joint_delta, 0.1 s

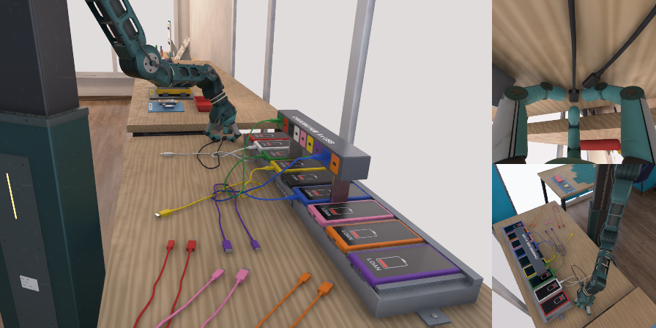R joints 20 23 61 -31 -68 -75, 546 -196 5, 40 7 -91, 31 93 21, 28, tips 0 -22 137, 19 11 136, -19 11 136. Torso joints 780. Base. Camera -693 -624 412, 90 25 -36, 28 -96 4

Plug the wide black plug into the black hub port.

R498501499499494499495t500505499i496498500m504498500 B500500500
